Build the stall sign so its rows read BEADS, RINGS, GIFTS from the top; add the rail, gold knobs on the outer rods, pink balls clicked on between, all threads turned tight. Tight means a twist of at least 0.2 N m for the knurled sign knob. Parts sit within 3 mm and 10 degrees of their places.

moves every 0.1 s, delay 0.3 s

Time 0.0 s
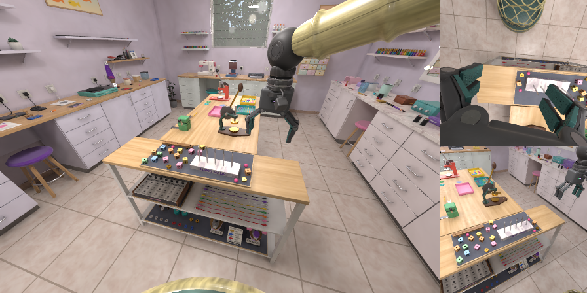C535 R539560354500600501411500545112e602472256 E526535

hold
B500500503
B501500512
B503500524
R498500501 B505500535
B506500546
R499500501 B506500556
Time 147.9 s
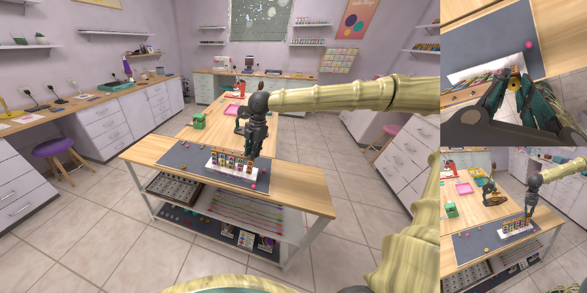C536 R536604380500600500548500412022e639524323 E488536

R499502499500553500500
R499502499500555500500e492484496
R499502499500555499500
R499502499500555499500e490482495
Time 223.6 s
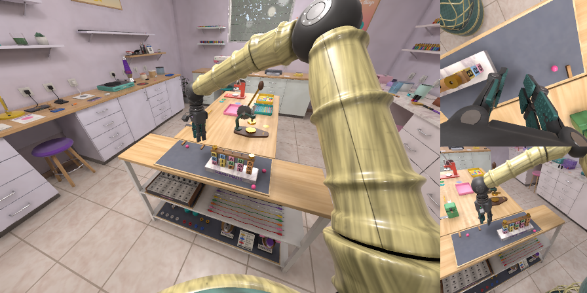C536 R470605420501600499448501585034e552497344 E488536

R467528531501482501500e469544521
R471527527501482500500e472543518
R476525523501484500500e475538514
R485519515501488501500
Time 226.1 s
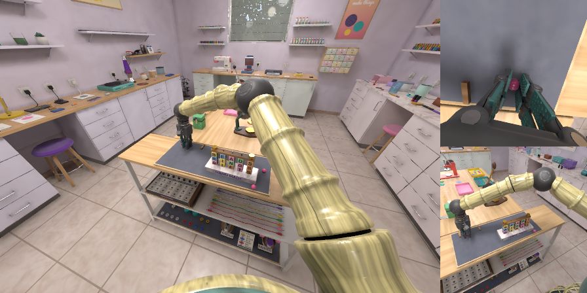C536 R447637444500600500413500549018e526537364 E488536

R511485490500483500500e520487499
R519475483500477500500e532477496
R525471477500474500500e540472494
R529468473500473500500
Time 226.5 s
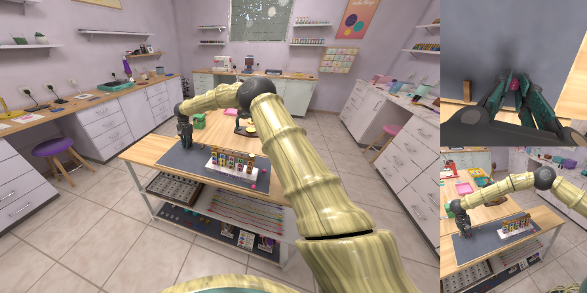C536 R448636443500600500411500546018e527536364 E488536

R531468471499474500500
R533468470499474500500
R533469470499475500500e547479488
R533470470499475499500e547483487
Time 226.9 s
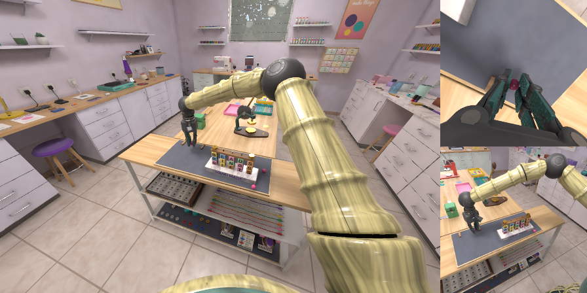C536 R459623432500600501400500505018e543524361 E488536

R533471470499475499500
R533472469499474500500
R534473469499474499500
R535475469499473499500e547494483
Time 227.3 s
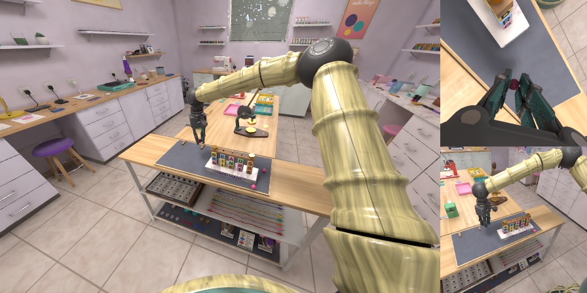C536 R473610419500600501405500468018e564513355 E488536

R535477468498471499500e549498483
R535482469498470500500e547502484
R531489471499470500500e543505486
R522501479499475499500e530509492
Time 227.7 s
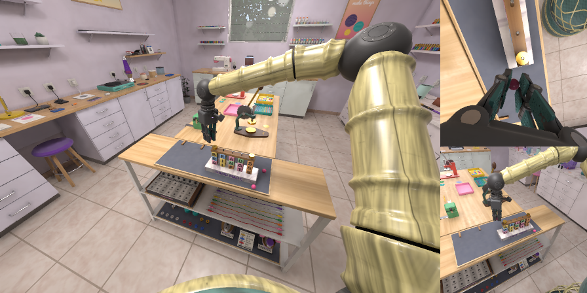C536 R488598406500600501426501433018e585507347 E488536

R512509489499482499500
R504510497499490499500
R500507499500497500500
R499504499
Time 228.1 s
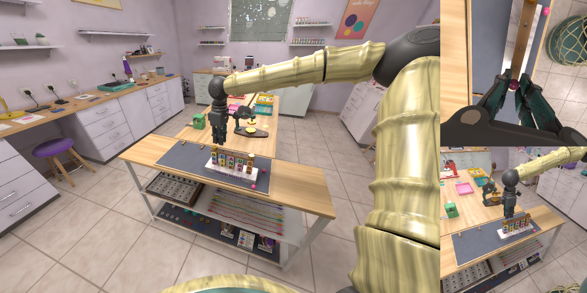C536 R499596395500600500457500410018e602509341 E488536

R500503499
R500502500
hold
hold
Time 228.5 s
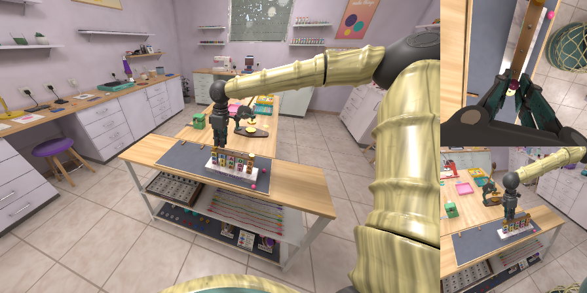C536 R500598395500600500462500407018e603511342 E488536

hold
R506503497
R511507495
R509507497
R504506499
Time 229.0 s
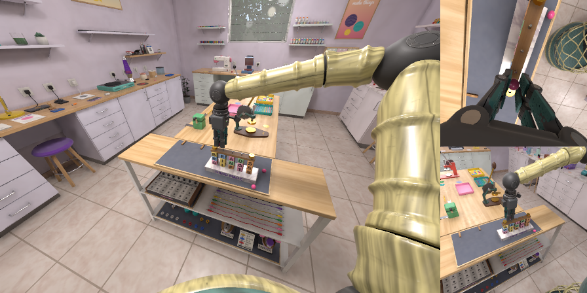C536 R500599395500600500462500407018e603511342 E488536

R500506499
R500507499
R500507499
R500506500e501505503
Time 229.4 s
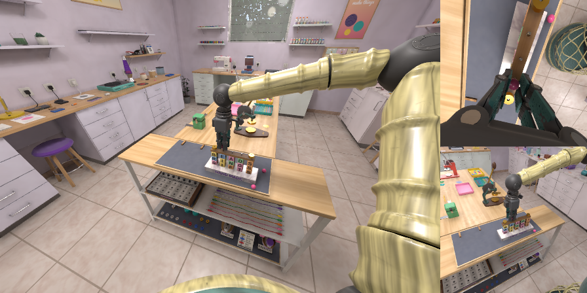C536 R503602393500600500462500407018e606512341 E488536

R499504500
hold
hold
R500504500
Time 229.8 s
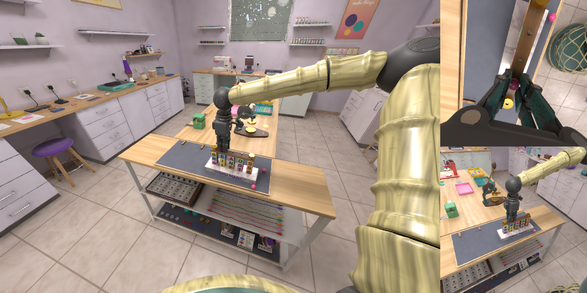C536 R504605393500600500462500407018e607513341 E488536

R500507500
R500511500
R500513500
R499513500
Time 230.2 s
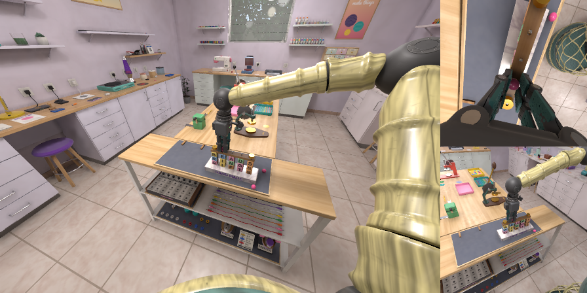C536 R504605393500600500462500407018e607514342 E488536

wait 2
R499509500
R500505500
R499501500
R499497500
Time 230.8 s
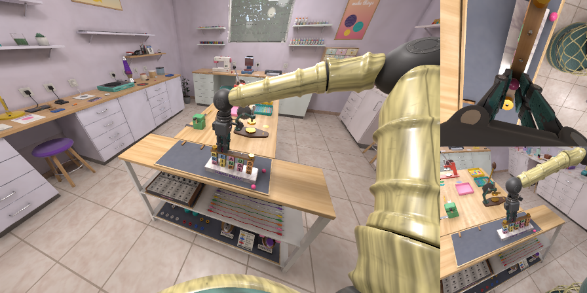C536 R503605394500600501462501407018e606514342 E488536

hold
R499496500
hold
hold
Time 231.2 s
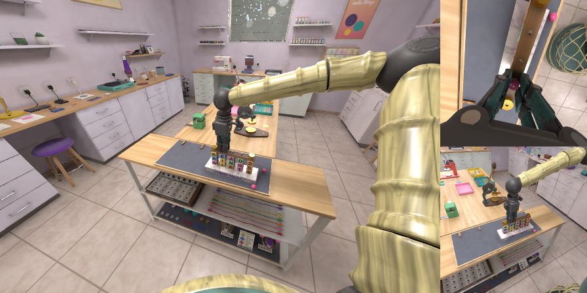C536 R504605393500600500462500407018e606513341 E488536

R499498500
R499499500500500500516
hold
hold
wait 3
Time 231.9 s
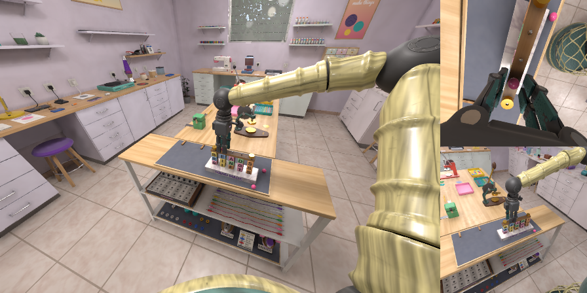C536 R503605393500600501462500407034e606513341 E488536

R500490500e502500499
R502480500500499500500e505497495
R515475498500496500500e516497489
R530475496500492500500e529501483
R542479495500490500500e538506478
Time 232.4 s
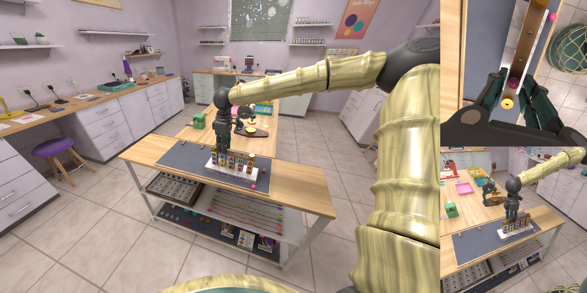C536 R504603393500600500462500407034e607513341 E488536

R548486495499490500500e542511477
R549493495499491500500e542515477
R549499495500491499500e541518477
R549507495500491499500e539522478
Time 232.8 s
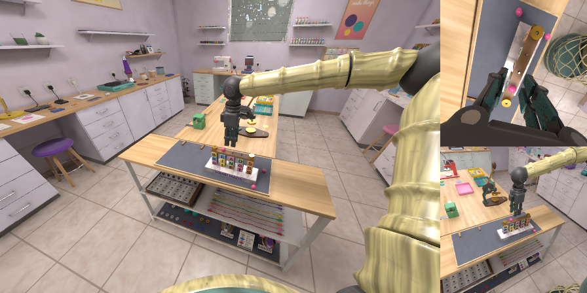C536 R515593392500600501472501404034e618513334 E488536

R548515495500492499500e537524479
R543524496500493499500e533526482
R537532496500493499500
R529539497499493500500
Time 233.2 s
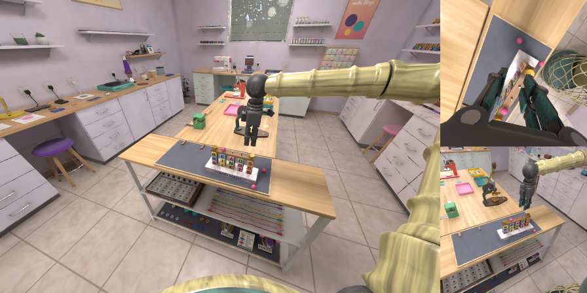C536 R536593390500600500485500401034e636521324 E488536

R521543497499495500500
R513545498500496499500e510520499
R507542498501497499500e505518503
R503532499
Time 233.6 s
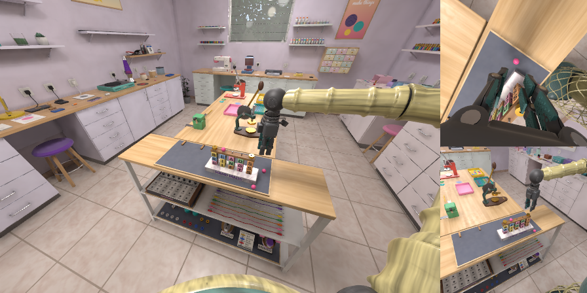C536 R553606388499600500496500400034e648533317 E488536

R502520500500499500500
R500510500
R499504500
hold
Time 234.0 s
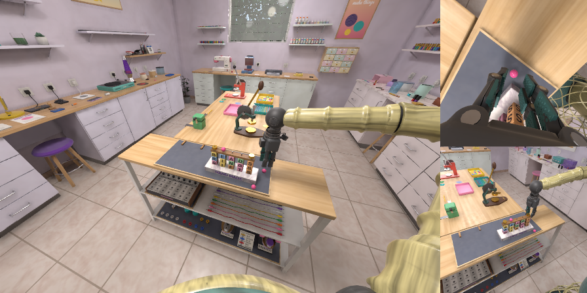C536 R557624387500600500500500400034e651540318 E488536

hold
hold
R499508499
R499517499
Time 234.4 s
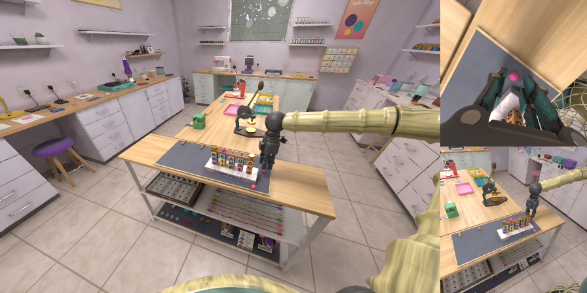C536 R557627387500600500501500400034e651541318 E488536

R499521499
R500519500
R500513500e500506503
R500507499e501506501
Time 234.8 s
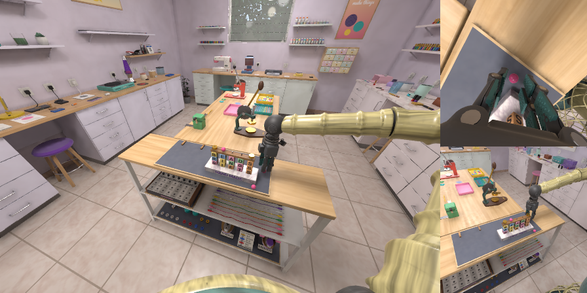C536 R557630387500600500501500400034e651541319 E488536

R499503499
hold
R499500500500500500466
hold
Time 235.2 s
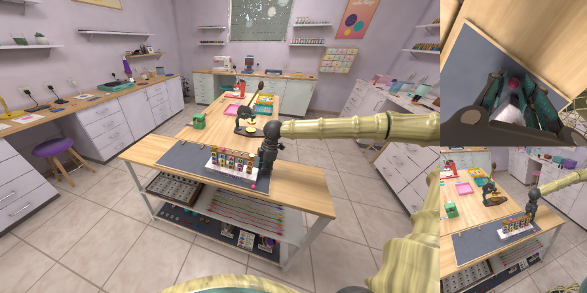C536 R557636387500600500501500400034e650543321 E488536

hold
R500499500
hold
hold
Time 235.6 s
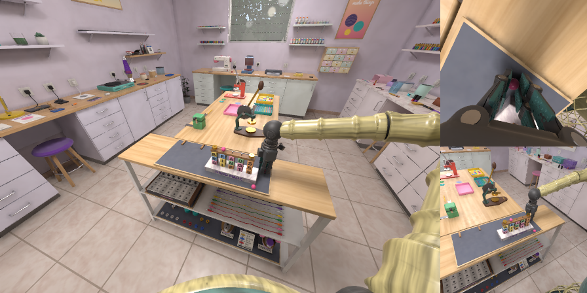C536 R557637387500600500501500400018e650544321 E488536

hold
R499490500
R499479499500501500500
R498467499
R496459499500502500500e501489493
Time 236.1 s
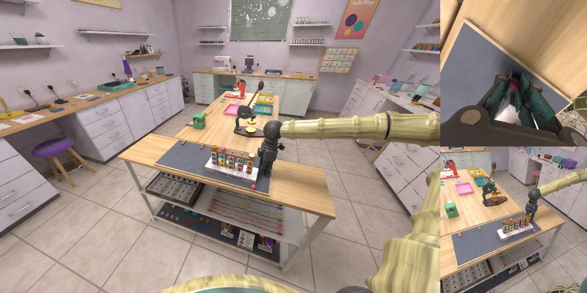C536 R557636387500600500501500400018e650544321 E488536

R493454500500503500500e499485494
R491452500500503499500e495482497
R487452500500504499500e491480500
R482454499500506500500e488478502
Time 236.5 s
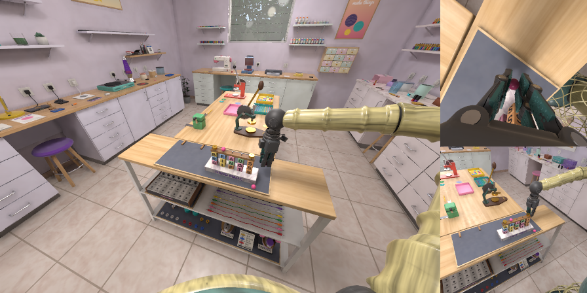C536 R556621387499600500499500400018e651540318 E488536

R474459499499508500500e482474506
R467465498499509500500e476473511
R460477498500510500500e471474515
R454488498500512500500e467475519
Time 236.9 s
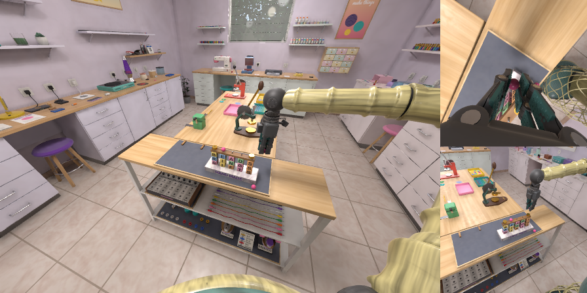C536 R550601387500600500491500400018e648532317 E488536

R456502498500512500500e466481520
R461510499500511500500e470486518
R473512499500509501500e479493514
R484509499500507501500
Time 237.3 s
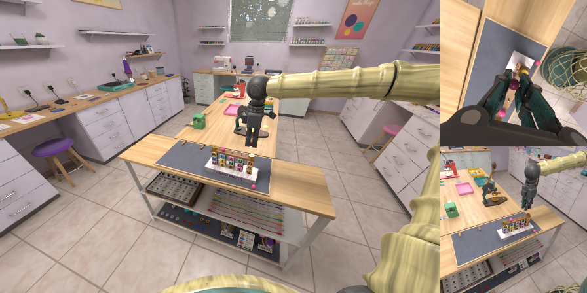C536 R534593386500600500477500403018e635520324 E488536

R493508499
R498506500
R500504500
R500502500
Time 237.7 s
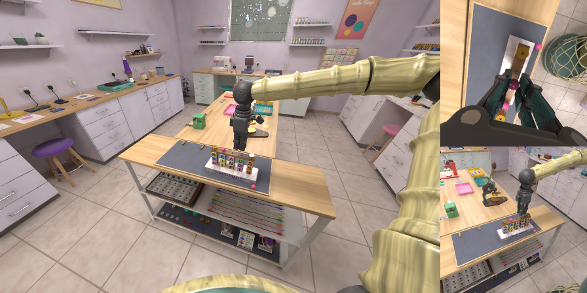C536 R522597386500600500463500407018e625515330 E488536

R500501500
hold
hold
R505503497
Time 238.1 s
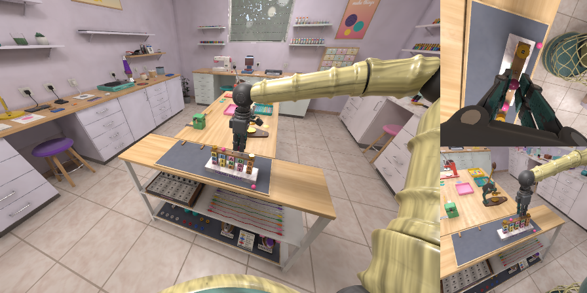C536 R522599386500600500463500407018e625516331 E488536

R510507495
R509507495
R504506498
R500506500
R499506500
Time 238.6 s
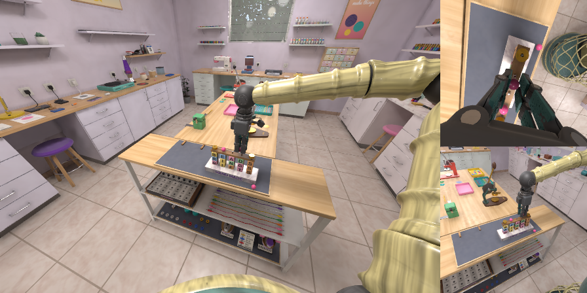C536 R524601385500600500463500407018e627517330 E488536

R500506499
R500507499
hold
hold
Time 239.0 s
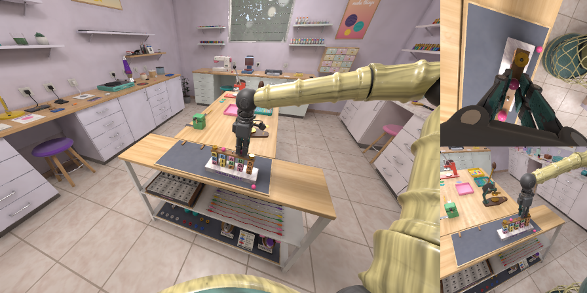C536 R525603385500600500463500407018e627518330 E488536

R499504500e501505502
R499507500
R500511500
R500514500
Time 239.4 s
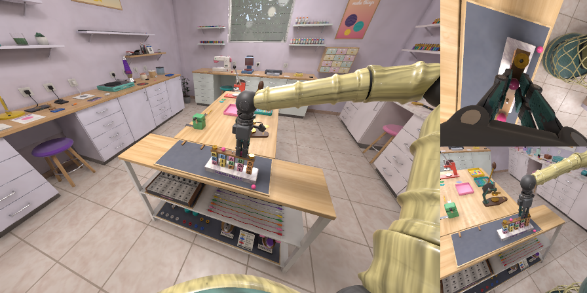C536 R525605384500600500463500407018e627518330 E488536

hold
hold
R500509500
R500505500
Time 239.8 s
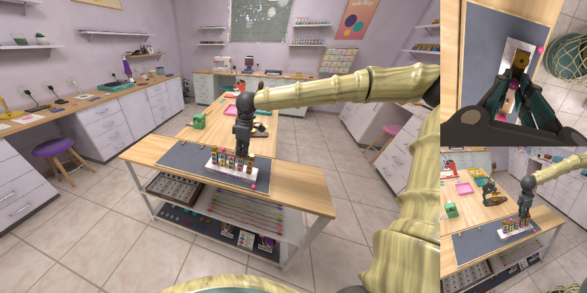C536 R525605385500600500463500407018e628519331 E488536

R500501500
R499497500
hold
R499496500
hold
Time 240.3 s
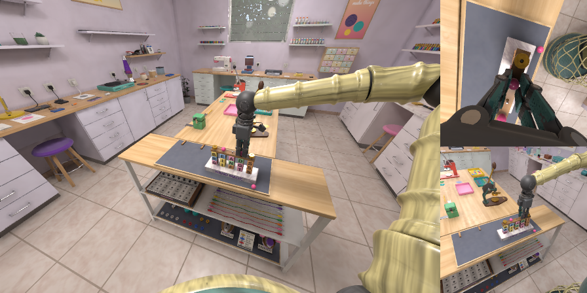C536 R525605385500600500463500407018e628518330 E488536

hold
R499497500
R499498500500501500516
R499499500
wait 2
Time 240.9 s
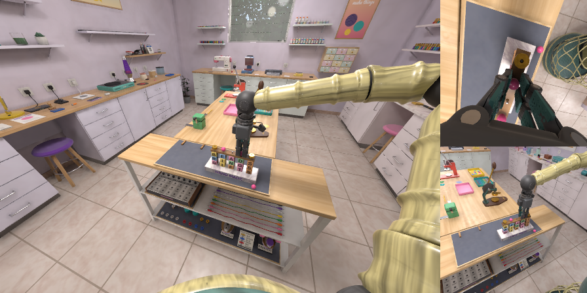C536 R525605384500600500463500407018e627518330 E488536

hold
hold
R500490499
R501480498500504500503e504495494
R505478489501518500500e508491487
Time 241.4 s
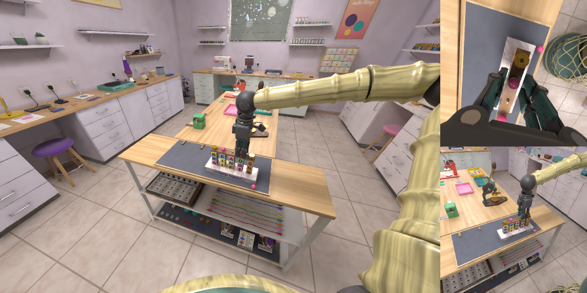C536 R525605385500600500463500407034e627518330 E488536

R510483479501533500500e512489480
R514490470500541500500e515488475
R516498465499543500500e517490473
R517510464499543499500e518495476
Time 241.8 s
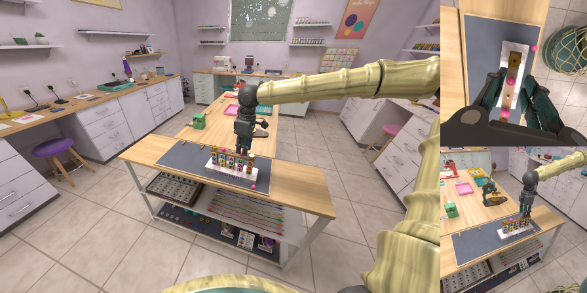C536 R526598381500600500446500416037e629516327 E488536

R517521465500542499500e517499479
R514533471500537500500e512503488
R511543477499531500500e507506497
R507546486499522500500e500507506
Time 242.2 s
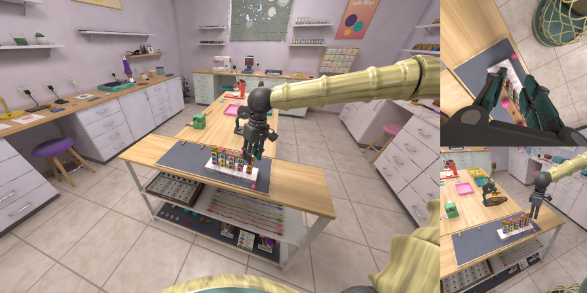C536 R533599367500600500407500464037e637512316 E488536

R504545491500515499500e497507511
R502534495500510499500e495507512
R500523498500506500500
R499512499
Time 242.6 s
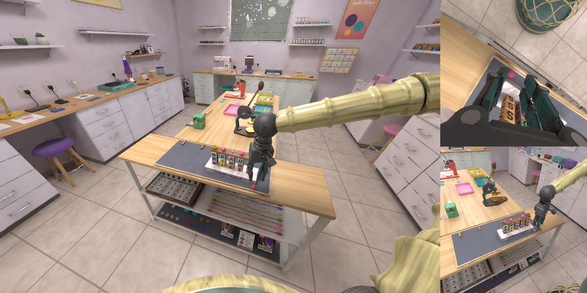C536 R538618358500600500400500505037e640514313 E488536

R500504500
hold
hold
hold
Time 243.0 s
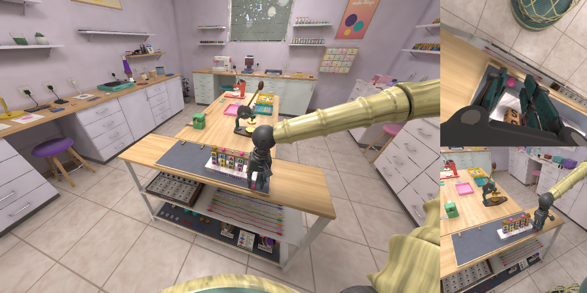C536 R538626357500600500401500512037e638516317 E488536

R499509500
R499518500
R500521500
R500518500e497507509
R500513499
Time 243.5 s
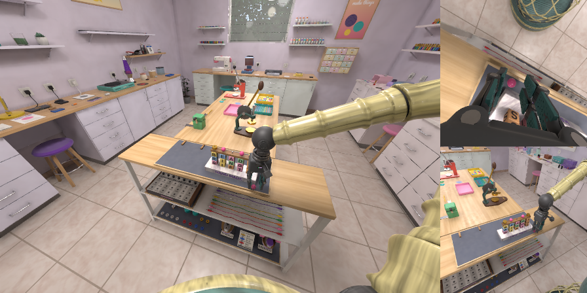C536 R538629358500600500401500512037e638517318 E488536

R500508500
hold
hold
R499500500500500500463
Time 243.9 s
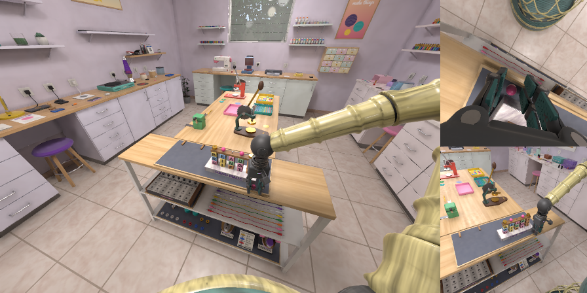C536 R538636357500600500401500512037e636519322 E488536

R499500500
hold
hold
hold
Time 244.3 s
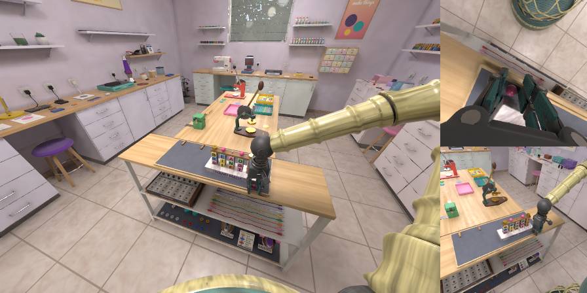C536 R538637358500600500401500512023e636519322 E488536

hold
R500489500500499500500
R499476501500498500500e506494489
R498462502500496500500e507491485
R497453504500494500500e506489483
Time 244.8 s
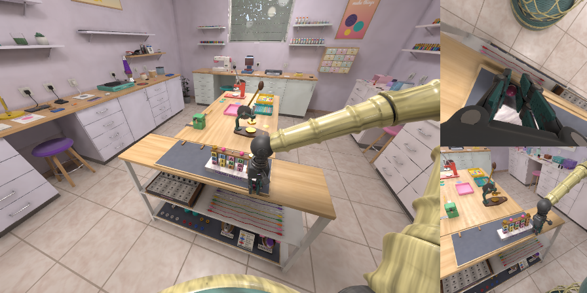C536 R538636358500600500401500512021e636519322 E488536

R496449508500493500500e503487484
R494448511499491499500e499487489
R491450518499489499500e493487496
R487455524500486500500e488487502
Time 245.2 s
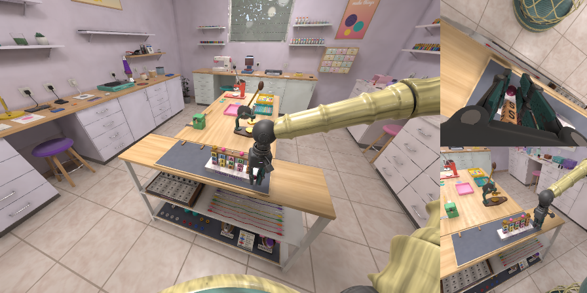C536 R537619359499600501400499505021e639516316 E488536

R484462530500484500500e483489509
R482470535500482500500e479492516
R481482538500481500500e476496521
R480491540500481500500e475499525
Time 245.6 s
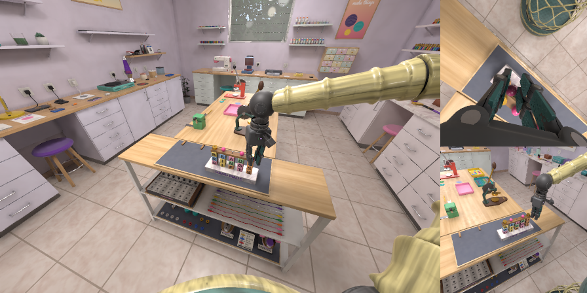C536 R534600366500600500401500490021e637510313 E488536

R480500539501482500500e475503527
R480507539501481500500e475506528
R481514539501481500500e475510528
R481520540501481501500e475513529
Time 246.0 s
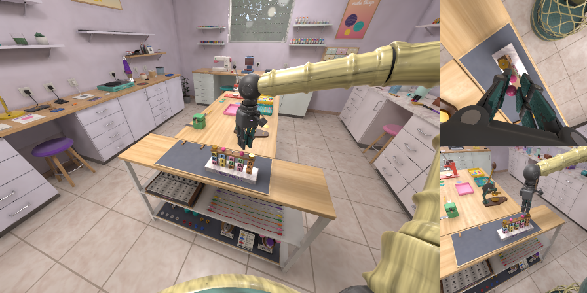C536 R525591384500600499408500460021e627508322 E488536

R481525539501482501500e475516529
R481530537501482500500e475519529
R482536534501481500500e476523529
R484541531501482501500e478525527
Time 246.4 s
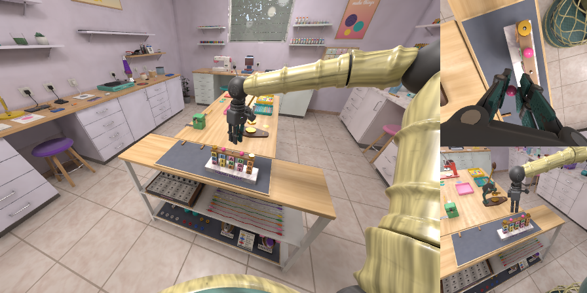C536 R517597401500600499423500436021e615512335 E488536

R488547526501483501500e481526524
R491549519501485500500e485527521
R494547510501490500500e490523516
R497542504501495500500e494519512
